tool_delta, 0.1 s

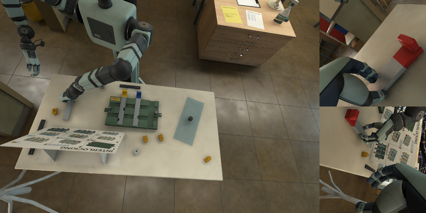R -611 797 529, -47 77 -44, 68 0 -73, 38, tips 13 14 104, 20 64 105, 5 65 105, -9 34 55. L -424 909 418, 0 100 0, 100 0 -1, 20, tips 13 -24 105, 19 -56 105, 6 -57 106, -8 -34 51. Base. Camera 923, 12 91 41, 99 -13 0

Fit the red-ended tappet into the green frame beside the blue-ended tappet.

R500500500500500500501t500500500i500500500m500500500r500500500 L500516470500500500485t503476491i499510496m499514494r500500498 B500500500
